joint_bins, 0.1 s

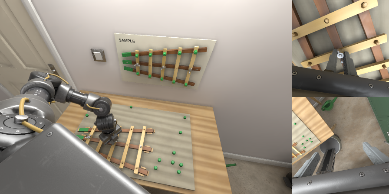R joints -29 140 46 109 -77 41 146, 453 -358 539, 0 0 -100, 0 -100 0, 110. L joints 50 63 -95 117 -59 -34 35, 299 382 48, 0 0 -100, 98 -18 0, 16. Torso joints 925. Base. Head 33 47. Camera 118 43 781, 58 37 -73, 54 -84 0

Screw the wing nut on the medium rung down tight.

128 128 128 128 128 128 128 255 128 128 128 128 128 128 125 0 128 128 128 128 128 128
